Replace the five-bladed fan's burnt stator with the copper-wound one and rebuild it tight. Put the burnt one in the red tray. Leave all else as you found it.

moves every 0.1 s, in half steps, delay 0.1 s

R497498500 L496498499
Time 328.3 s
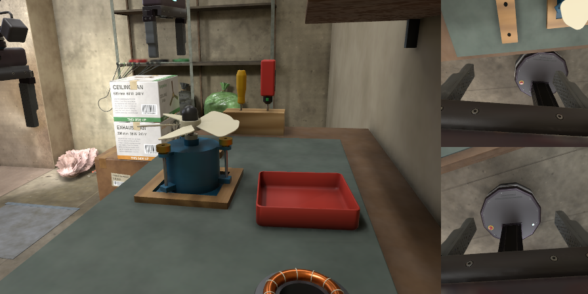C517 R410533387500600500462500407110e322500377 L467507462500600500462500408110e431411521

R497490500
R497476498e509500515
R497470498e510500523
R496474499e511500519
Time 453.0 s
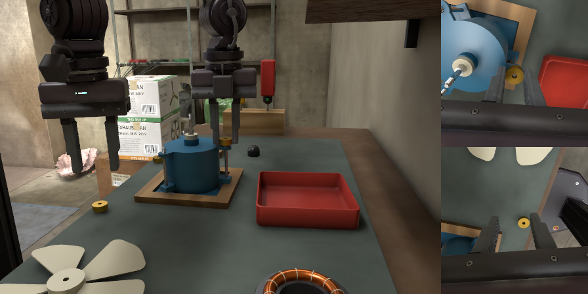C517 R452542373500600500400500495042e424429318 L500544408500600500599500514023e470445469

R510464467500534500500 L498498503499394502500
R512464469500534500500 L498498503500394500500
R512464469500534500500 L498498503500392500500
R513464467500534500500 L498498503500392500500
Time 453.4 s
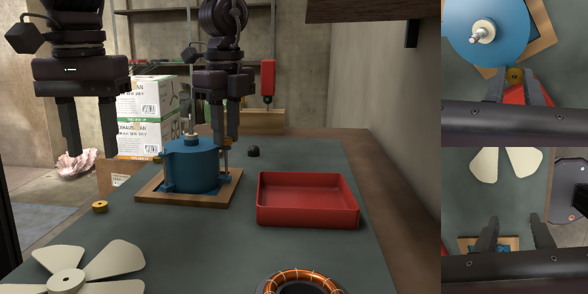C517 R455534365500600500402500521042e418425313 L500544408500600500557500582023e469450471

R512464469500534500500 L498500503498394499500
R511468470499532502500 L498500503498394499500
R509472476499526502500 L498498503500394500500
R506478482500520500500 L496498502499394502500
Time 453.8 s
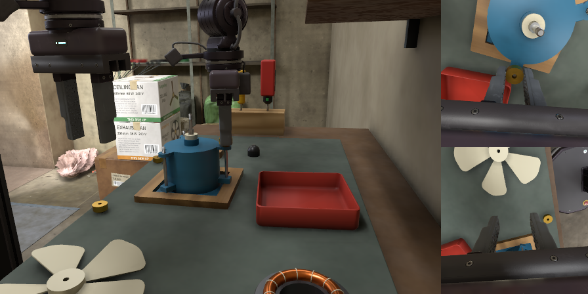C517 R457527358500600500411500545042e413423310 L500544408500600500479500598023e467455472

R504484488500518500500 L496498502499394502500
R501492496498530499500e502496501 L496498502500392500500e493510492
R500498500498548499500e506500502 L498500503500392500500e497502490
R498498503500572500500 L498500503500394500500e488520493
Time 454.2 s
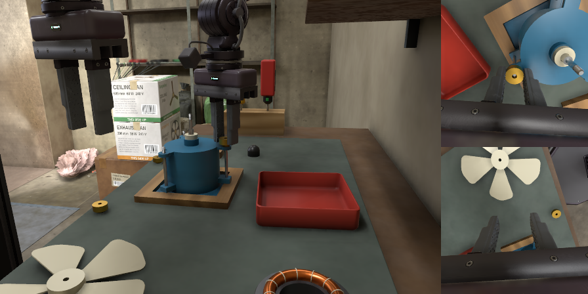C517 R459524355500600500423500563042e411422309 L500544408500600500414500551023e466457472

R498498503500592500500 L498498503500394500500
R498500503500602500500 L498498503500392500500
R499498502500604500500e503502502 L498498503500394500500e493506492
R499498502500604500500 L498498503498394499500
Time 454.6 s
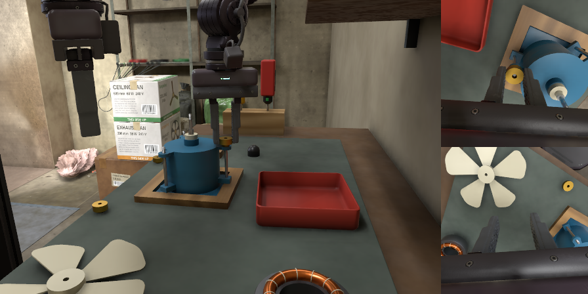C517 R459524355500600500482500598042e410424309 L499544408500600500404500472023e463462471

R500498503500602500500 L498500503498394499500
R498500503500602500500e501510498 L498500503499392502500
R496498502500602500500 L498500503499396502500
R498498503500604500500 L498500503500416500500
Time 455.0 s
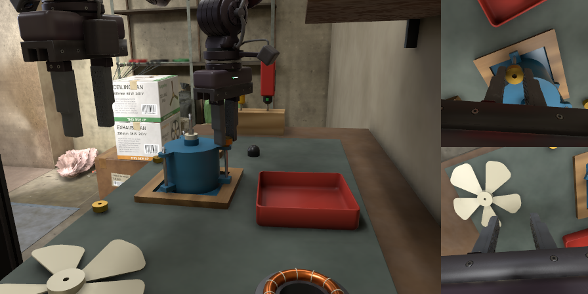C517 R459524355500600500558500582042e410426308 L499544408500600500455500410023e461466471

R499498502500600500500 L498500503500440500510
R499498502500582500500e505506504 L498500503500464500500
R499498504500560500500 L498500503500484500500
R498500503500532500500 L498500503500494500500
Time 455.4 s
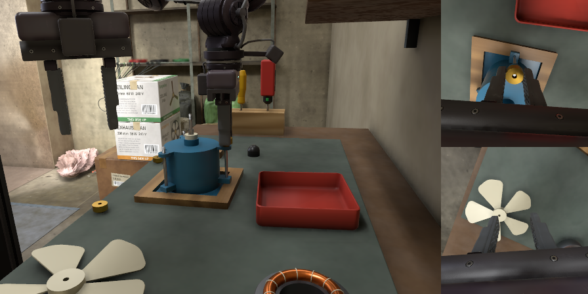C517 R459524355500600500596500527042e409428308 L499544408500600500494500400023e460467470

hold
hold
R499496504500500500500
hold
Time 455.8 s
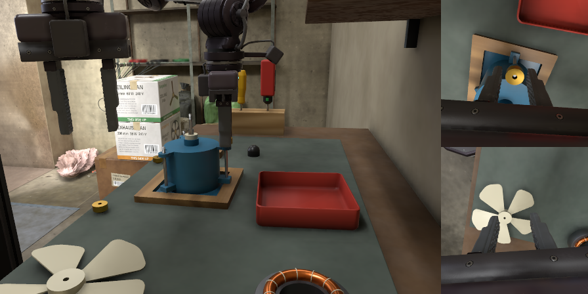C517 R459524355500600500598500519042e409428308 L500544408500600500495500400033e460467470

R498498503
hold
hold
L498498503498522499500
L498498503498550499500
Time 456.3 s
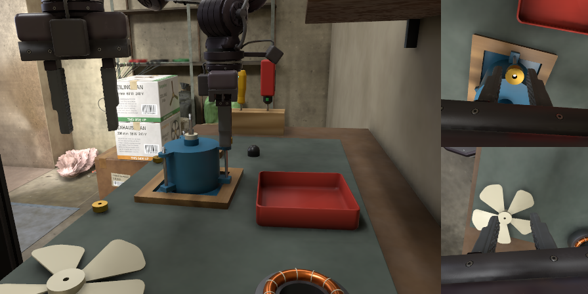C517 R459524355500600500598500518042e409428308 L499544408500600500495500400033e460467470

L498496503500576500500
L497496500500598500500
R499498502 L496498502500606500500
L498498503500608500500
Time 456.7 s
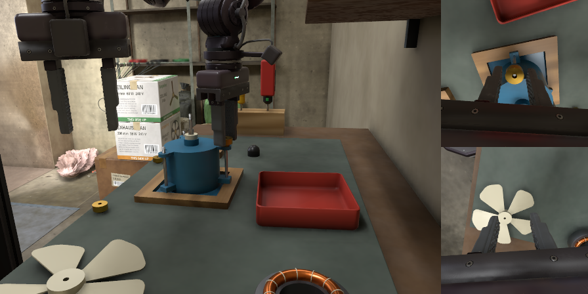C517 R459524355500600500598500518042e409428308 L499544408500600500443500418033e462464471

L498498503500608500500
L498498503500608500500
L498498503500610500500
L498498503498608499500
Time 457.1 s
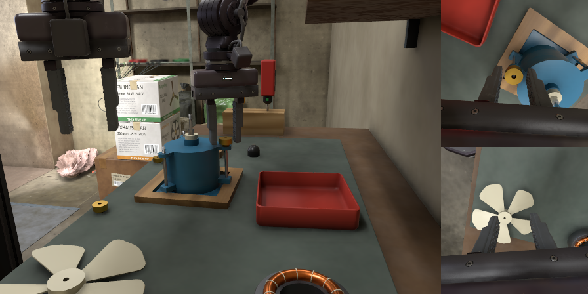C517 R459524355500600500598500518042e409428308 L499544408500600500400500498033e464460471

L498498503498608499500
L498498503500608500500
L499498502500608500500
L499498502500608500500
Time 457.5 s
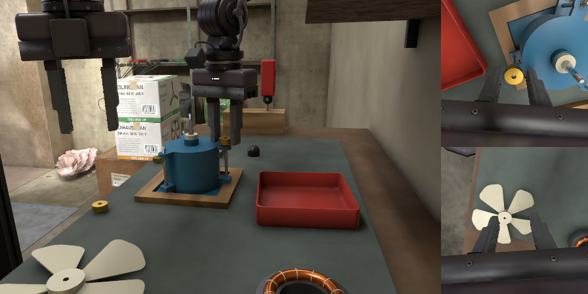C517 R459524355500600500598500518042e409428308 L499544408500600500431500573033e466456471

L498498503498608499500
L496498502498610499500
L498496503500610500500
L498498503500608500500
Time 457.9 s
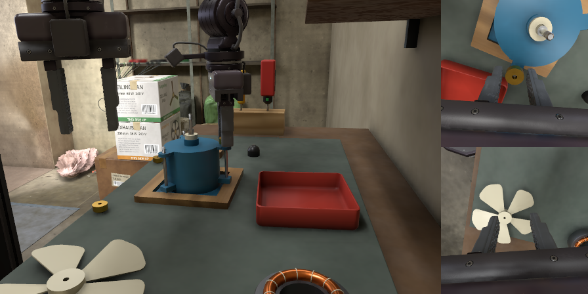C517 R459524355500600500598500518042e409428308 L499544408500600500498500600033e468453471

L498498503498608499500
L498498503498608499500
L498498503500608500500
L498498503500608500500
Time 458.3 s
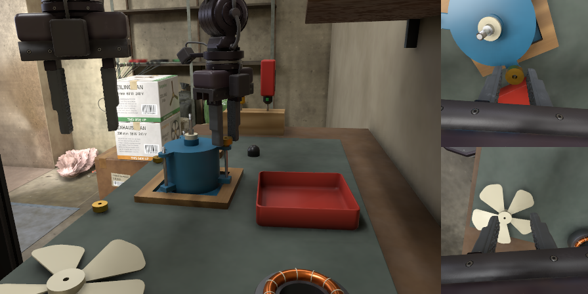C517 R459524355500600500598500518042e409428308 L499544408500600500579500561033e470446470

L498498503498608499500
L498498503498604499500
L498498503500586500500
L498498503500562500467
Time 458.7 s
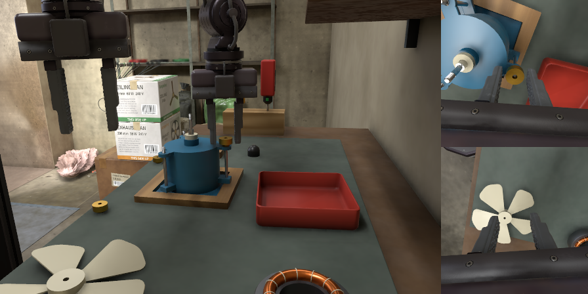C517 R459524355500600500598500518042e409428308 L499544408500600500599500485033e471441469

L498498503500536500500
hold
L498498503500482500500
L498498503500454500500
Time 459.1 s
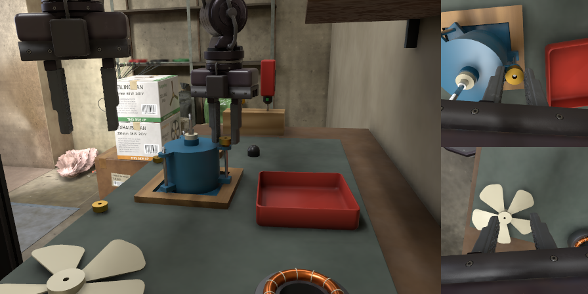C517 R459524355500600500598500518042e409428308 L500544408500600500594500465023e471440468

L498498503500424500500
L498498503500402500500
L498498503500392500500
L498498503500392500500
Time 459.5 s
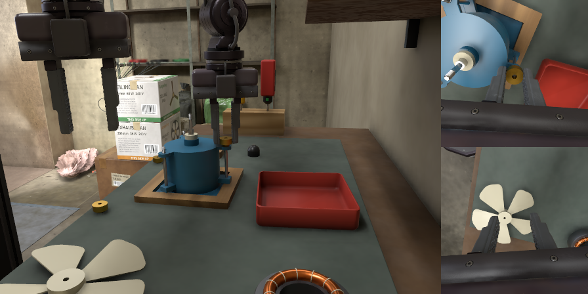C517 R459524355500600500598500519042e409428308 L499544408500600500596500527022e470445470

L498498503500392500500
L498498503500390500500
L498498503500390500500
L498498503500392500500
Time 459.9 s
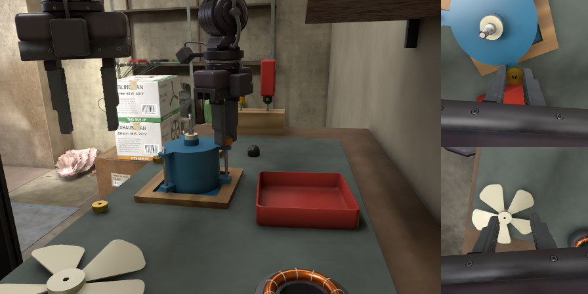C517 R459524355500600500598500518042e409428308 L500544408500600500544500590022e469451471

L498498503500392500500
L498498503500390500500
L498498503500392500500
L498498503500392500500
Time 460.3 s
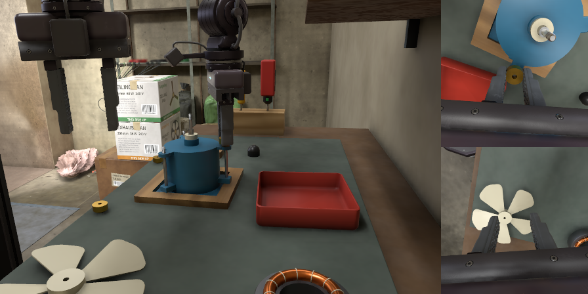C517 R459524355500600500598500518042e409428308 L500544408500600500473500596022e467454472

L498498503500390500500
L498498503500392500500
L498498503499392502500
L498498503499390502500
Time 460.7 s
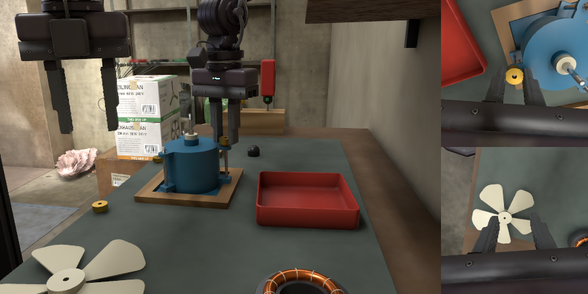C517 R459524355500600500598500518042e409428308 L500544408500600500406500535022e464460472

L498498503500392500500
L498498503500392500500
L498498503500390500500
L498498503500392500500
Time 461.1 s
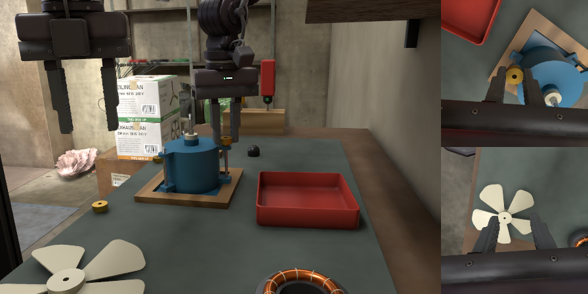C517 R459524355500600500598500518042e409428308 L500544408500600500411500454022e462464471

L498498503500392500500
L498498503500396500500
L498498503500416500500
L498498503500438500511
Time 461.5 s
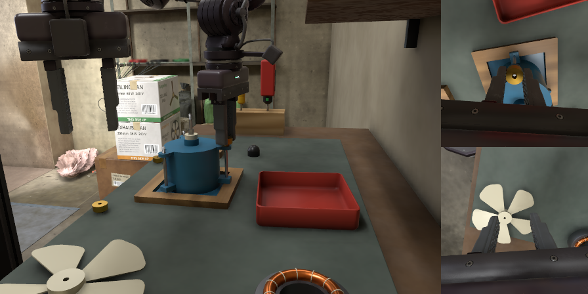C517 R459524355500600500598500518042e409428308 L499544408500600500471500404022e460467470

L498498503500462500500
L498498503500482500500
hold
hold
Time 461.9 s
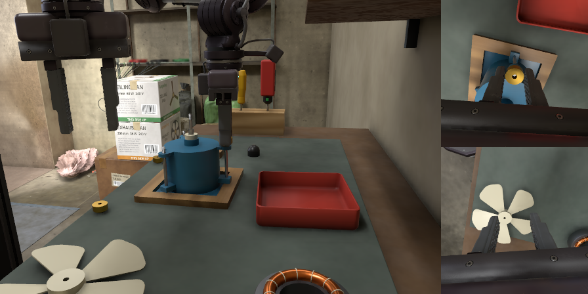C517 R459524355500600500598500518042e409428308 L500544408500600500495500400033e459467470

hold
hold
L496498502498524499500
L496498502498550499500
L498498503500576500500
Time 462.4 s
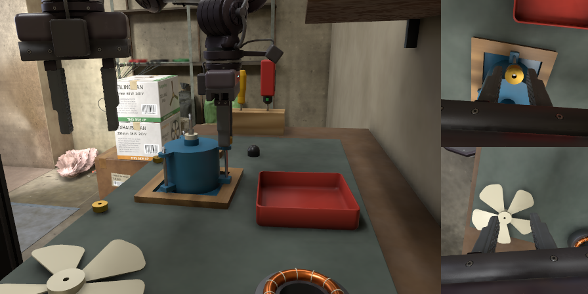C517 R459524355500600500598500518042e409428308 L499544408500600500477500403033e460467471

L498498503500598500500
L499498504500606500500
L498498503500608500500
L499496502500608500500
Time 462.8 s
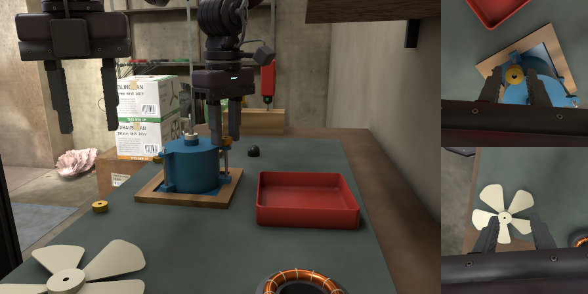C517 R459524355500600500598500518042e409428308 L499544408500600500415500448033e462464471

L498498503500610500500
L498498503498608499500
L498498503498608499500
L498498503500608500500
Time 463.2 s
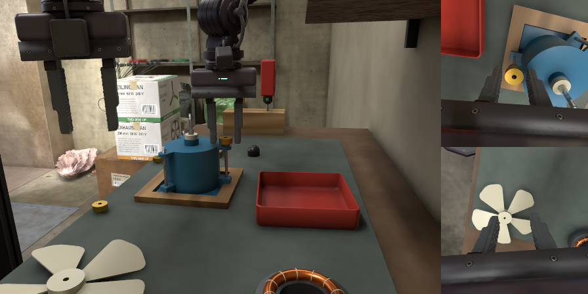C517 R459524355500600500598500518042e409428308 L500544408500600500404500528033e464460472

L496498502500608500500
L496496502500608500500
L498498503500608500500
L499498502498610499500
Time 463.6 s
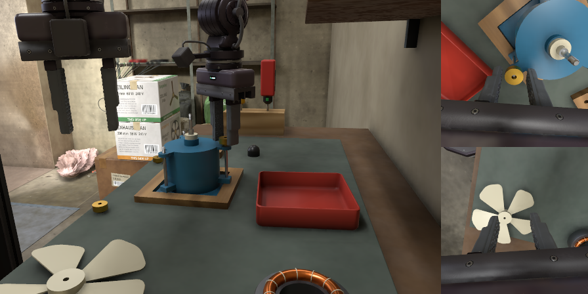C517 R459524355500600500598500518042e409428308 L499544408500600500448500585033e466457472

L498498503498610499500
L498498503500608500500
L498498503500608500500
L498498503498608499500
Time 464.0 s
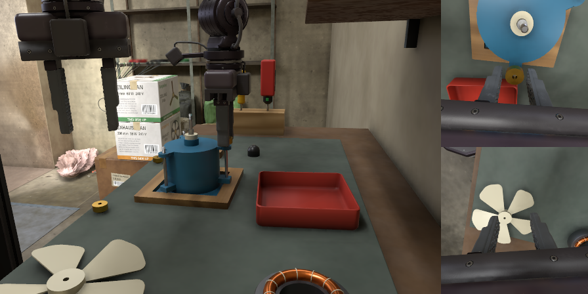C517 R459524355500600500598500518042e409428308 L499544408500600500538500592033e468451471

L498498503498608499500
L498496503500608500500
L498498503500608500500e508470483
L498498503500608500500
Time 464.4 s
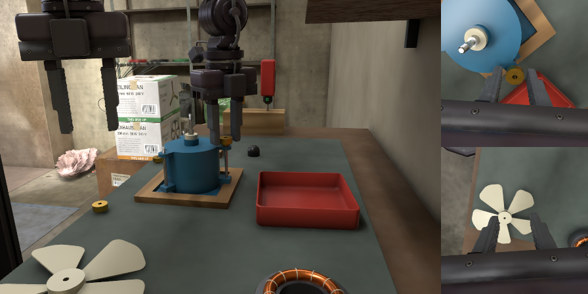C517 R459524355500600500598500519042e409428308 L499544408500600500594500533033e470446470

L498498503500604500500
L498498503498586499500
L498498503498562499467
L498498503500536500500
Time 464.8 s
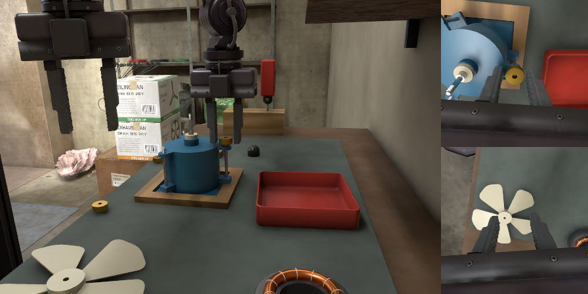C517 R459524355500600500598500518042e409428308 L499544408500600500595500469033e471441469

hold
L498498503500482500500
L498498503500454500500
L498498503500424500500
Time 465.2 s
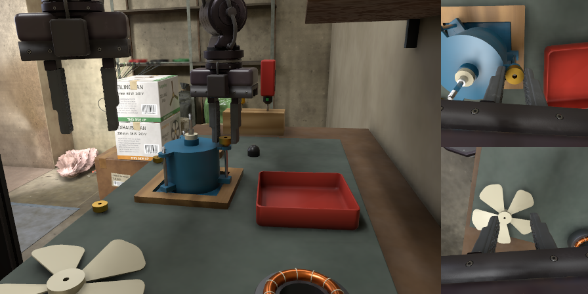C517 R459524355500600500598500518042e409428308 L499544408500600500598500479024e471441469

L498498503500400500500
L498498503500392500500
L498498503499392502500
L498498503499392502500
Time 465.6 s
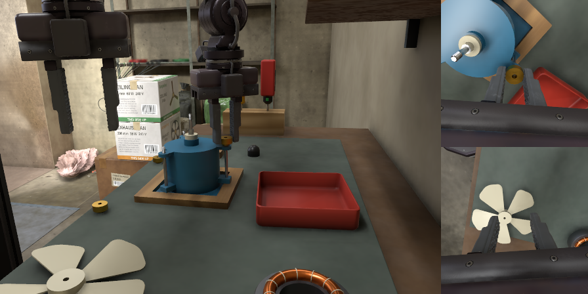C517 R459524355500600500598500518042e409428308 L500544408500600500583500555023e470447470

L498498503500392500500
L498498503500392500500
L496498502500390500500
L496498502500392500500
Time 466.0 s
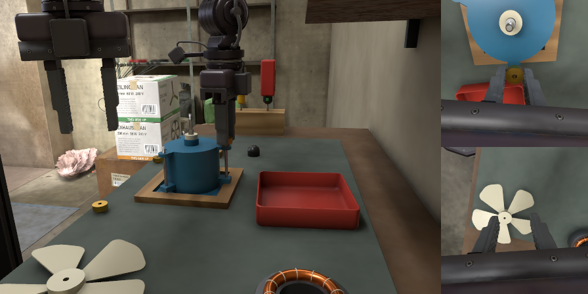C517 R459524355500600500598500518042e409428308 L500544408500600500514500599023e468452471

L496498502500392500500
L496498502500392500500
L496498502500392500500
L496498502500392500500
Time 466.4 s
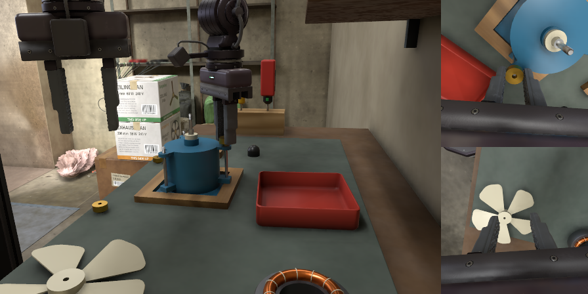C517 R459524355500600500598500518042e409428308 L500544408500600500436500577023e466457472

L496498502500392500500
L496498502499392502500
L496498502497392500500
L498498503500390500500
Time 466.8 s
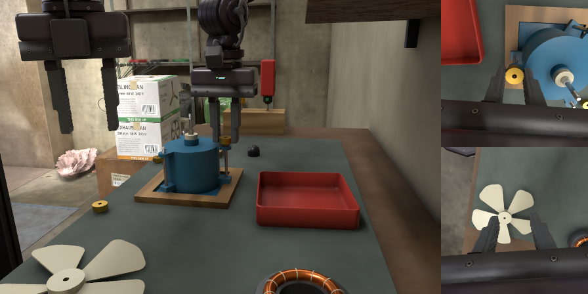C517 R459524355500600500598500518042e409428308 L500543408500600500401500515023e465460472

L498498503500390500500
L498498503500392500500
L498498503500392500500
L498498503498390499500
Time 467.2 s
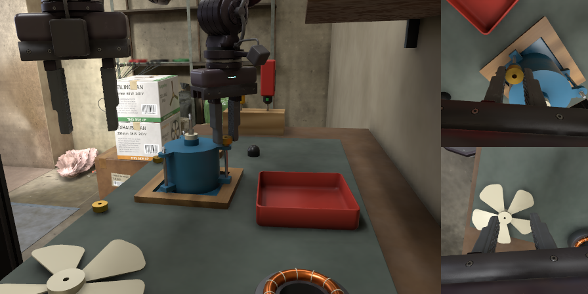C517 R459524355500600500598500518042e409428308 L499543408500600500430500429023e462465471

L498498503498396499500
L498498503500416500500
L498498503499438502510
L498498503499464502500
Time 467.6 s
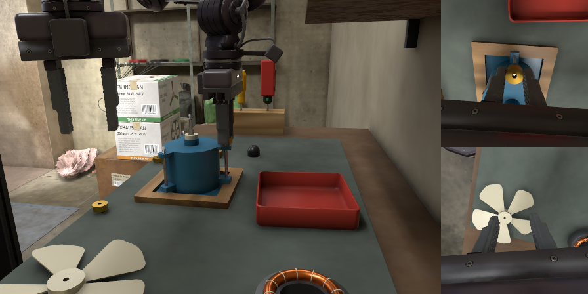C517 R459524355500600500598500518042e409428308 L499543408500600500488500401023e460468470

L498498503500484500500
hold
L498498503500498500500
hold
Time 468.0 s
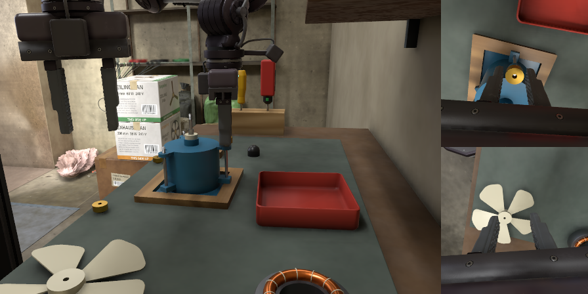C517 R459524355500600500598500518042e409428308 L499543408500600500496500400033e459468470

hold
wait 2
L498498503498524499500e508488499
L498498503498550499500
L498498503500576500500
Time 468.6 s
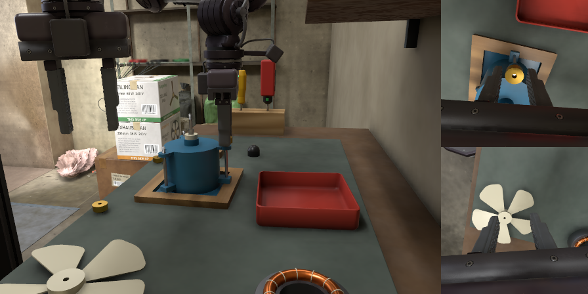C517 R459524355500600500598500518042e409428308 L499544408500600500488500401033e460467471

L496500502500598500500
L499498502500608500500
L498496503500608500500
L498498503500608500500
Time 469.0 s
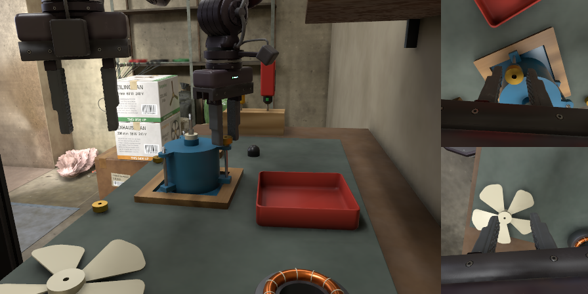C517 R459524355500600500598500518042e409428308 L499544408500600500420500439033e463463471

L498498503498608499500
L498498503498608499500
L498498503500608500500
L498498503500608500500
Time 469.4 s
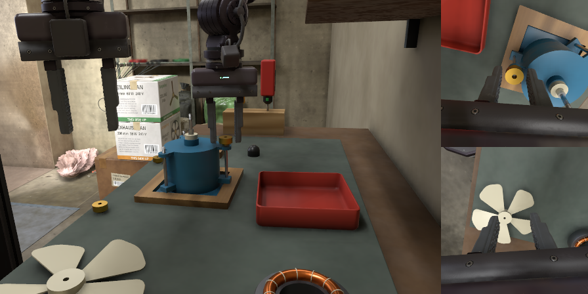C517 R459524355500600500598500518042e409428308 L499544408500600500400500508033e464460472

L498498503500610500500
L498498503498610499500
L497496500498608499500
L498498503501608498500
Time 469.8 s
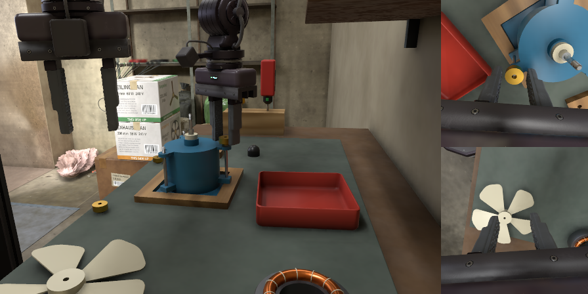C517 R459524355500600500598500518042e409428308 L499544408500600500448500585033e467455472

L498498503501608498500
L499498502498608499500
L498498503500608500500
L498498503500608500500
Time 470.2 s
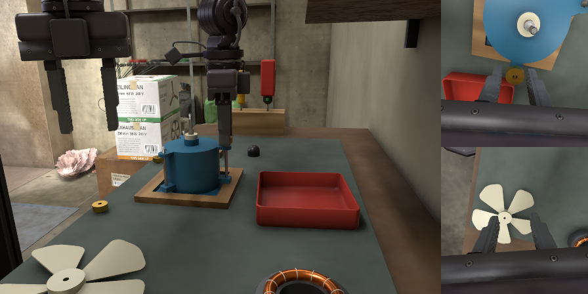C517 R459524355500600500598500518042e409428308 L500544408500600500528500596033e469451471

L496498502500610500500
L498498503500608500500
L498496503500608500500
L498498503500608500500
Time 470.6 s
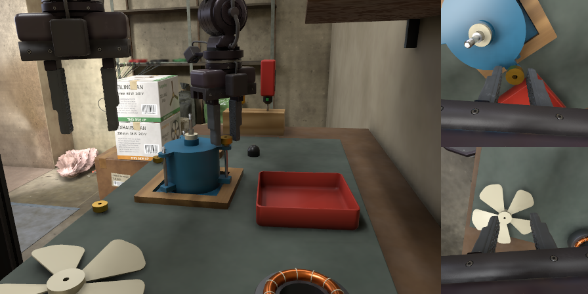C517 R459524355500600500598500518042e409428308 L499544408500600500585500552033e470447470

L498498503500604500500
L498498503500584500500
L498498503500562500467
L498498503499536502500
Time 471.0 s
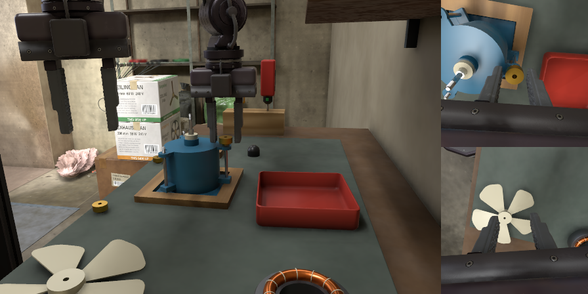C517 R459524355500600500598500518042e409428308 L499544408500600500597500474033e471441468

hold
L498498503498482499500
L498498503500454500500
L498498503500424500500
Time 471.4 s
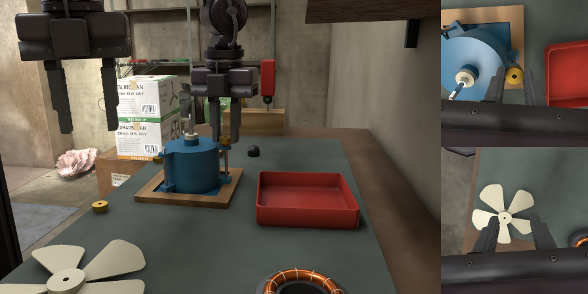C517 R459524355500600500598500518042e409428308 L499543408500600500597500474023e471442469

L498498503500402500500
L498498503500394500500
L498498503500392500500
L498498503500390500500
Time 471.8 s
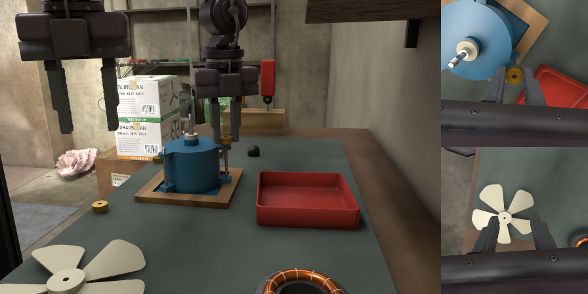C517 R459524355500600500598500518042e409428308 L500543408500600500593500537023e470446470

L498498503500390500500
L498498503500392500500
L498498503500392500500
L498498503500392500500
